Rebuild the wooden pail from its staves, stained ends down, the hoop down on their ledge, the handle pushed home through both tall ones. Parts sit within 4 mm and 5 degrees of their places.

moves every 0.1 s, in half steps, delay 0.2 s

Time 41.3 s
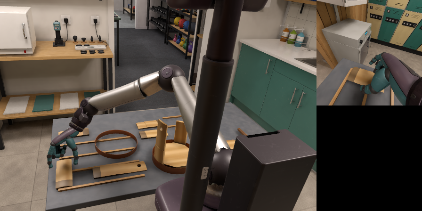C528 R421667439513588454405499470049t515503624i515591625m506543574r490540566l479539559e518584464

R502522500500500502500
R502544500498500501500
R504556501
R502552500t500506500i500494500
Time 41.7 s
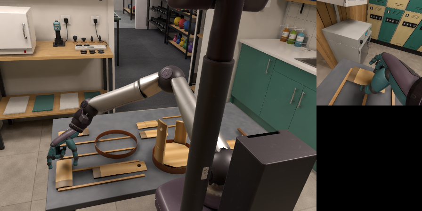C528 R421669439513588454405498470049t515503624i515591625m506543574r490540566l479539559e518585465

R502536499
R502522499t500506500i500494500
Rt500505500i500494500
Rt500505500i500494500
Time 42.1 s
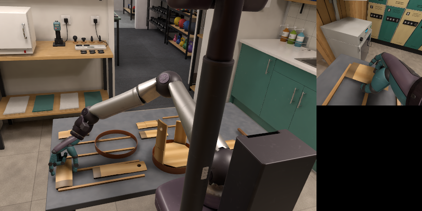C528 R421677439513587453405498470041t515508624i515585625m506543574r490540566l479539559e517591467

Rt500505500i500495500
Rt501500500i500499500
Rt501504500i501495500m500500499r500500499
Rt501509500i501490500m500500497r500500497l500500498
Rt500512499i501488499l501500497
Rt500512499m500500497r500500497
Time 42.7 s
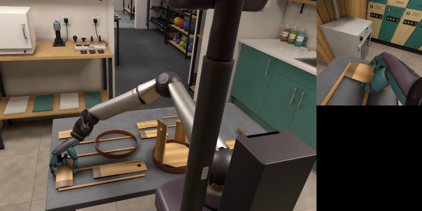C528 R421678439513587453405498470036t515511624i515580625m506544573r490540565l479539559e517591467

Rt500514499i501487498m500500497r500500497l501501497
Rm500500497r500500497
Rt501513499m500500497r500500497l500500498
Rm500500497r500500497l500500498
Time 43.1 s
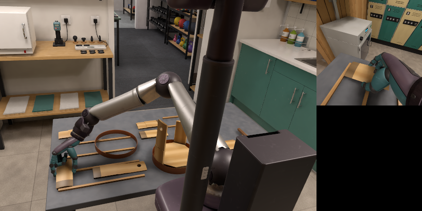C528 R421678439513587453405498470034t515512624i515579625m506544569r490540561l479540555e517591467

hold
R502496499m500500497r500501497l500501498
hold
hold
R506470500503506497500m500501498r499501499l500501499
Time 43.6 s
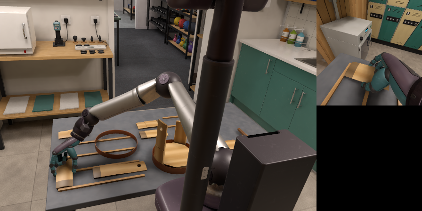C528 R421678439513587453405498470034t515512624i515579625m506544565r491541558l479540553e517591467

R512446503506512491500
R522430510512522485500
R533434515516528479500r500502499
R541442519519534474500
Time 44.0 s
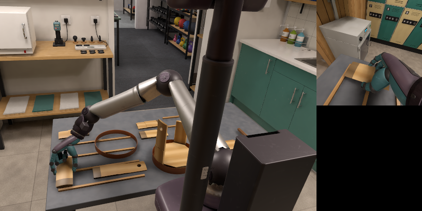C528 R422673439513588454403501474035t515512624i515579625m506545563r490542557l478541551e518583464

R548450522519536472500
R551454525519536472500
R553456526519536472500
R555458528519536472500
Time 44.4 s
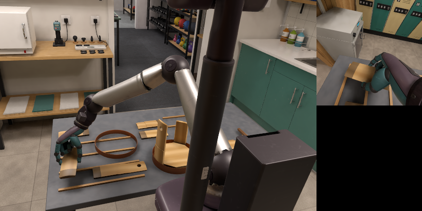C528 R428664443518590460402517493035t515512624i515579625m506545563r490543556l478541551e522567453

R555460528519536472500
R557462529521536472500
R557464529521536472500
R557466529521536472500
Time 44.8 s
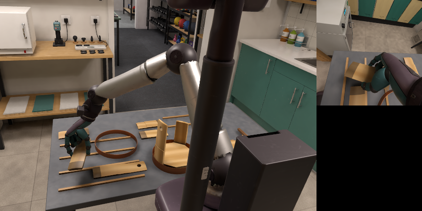C528 R437658448525591466406532516035t515512624i515579625m506545563r490543556l478541551e524555440

R557466529519536472500
R559468529519536472500
R559470529519536472500
R558474531519536472500
